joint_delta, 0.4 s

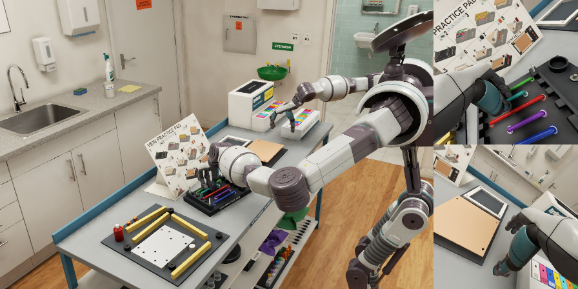R joints 67 64 -63 123 -138 71 -121, 632 -272 131, 0 0 -100, 100 -1 0, 100, tips 22 -2 153, 30 119 155, 6 119 154. L joints 67 61 -64 97 58 -52 24, 730 354 52, -5 1 -100, -97 25 5, 5, tips 21 -44 153, 34 -69 155, 9 -70 154. Torso joints 531. Base. Camera -117 1633 1023, 48 -76 -44, -85 -52 -3

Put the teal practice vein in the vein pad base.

R500500500500500500500499t500500500m500499500 L500500500500500500500504t500502500i500498500m500498500
